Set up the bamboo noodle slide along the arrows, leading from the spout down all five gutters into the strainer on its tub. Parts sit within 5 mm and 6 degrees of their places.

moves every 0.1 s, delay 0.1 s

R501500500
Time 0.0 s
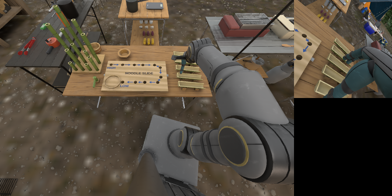C565 R552605353500600500528500596080t513490603i518589604m503590605e544540251 E516564

B500502500
B501507502
B502514504
B503521505
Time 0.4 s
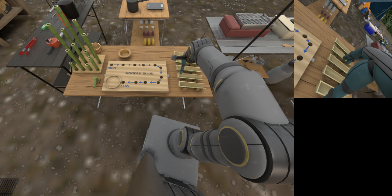C565 R551605353500600500528500596080t513490603i518589604m503590605e544540251 E516564

B504529507
B505535509
B506541510
B507547512
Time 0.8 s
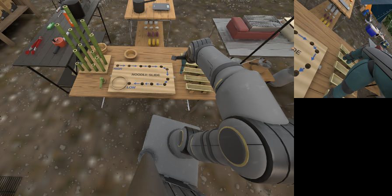C564 R551609356500600500528500596080t513490603i518589604m503590605e546544253 E516564

B508553513
B508557514
B508561515
B509565517
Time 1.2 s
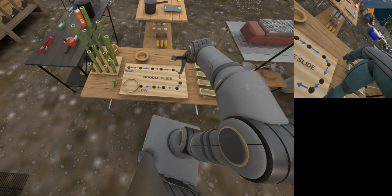C564 R547607355500600500527500596080t513490603i518589604m503590605e544542251 E516564

B509568517
B510570517
B510571518
B510572519
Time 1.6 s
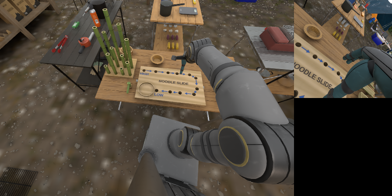C564 R550609355500600500526500596080t513490603i518589604m503590605e548544252 E516564

B510573518
B510572518
B509571518
B509568517
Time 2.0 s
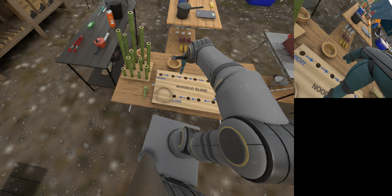C564 R546607356500600500527500596080t513490603i518589604m503590605e544542252 E516564

B509566516
B509562516
B508558515
B508553513
